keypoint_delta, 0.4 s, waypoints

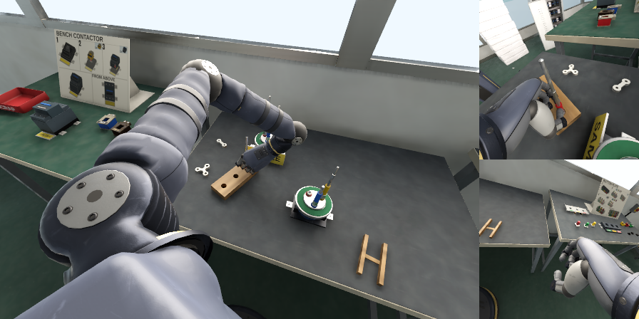R 495 365 -183, -17 97 19, 76 0 65, 11, tips 17 28 106, 18 66 108, 6 43 74, -10 40 66, -21 39 59. L 26 563 506, -21 91 36, 87 0 49, 2, tips 18 -34 106, 18 -58 108, 6 -43 70, -10 -41 62, -21 -40 56. Base. Head 50 47. Camera 606, 0 73 68, 100 0 0

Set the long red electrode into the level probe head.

R500500500504500503497500497t500500500i500500500m500500500r500500499l500500500 L500479499496499498504499503t502484492i504516490m500500496r500499496l500500497 B500500500
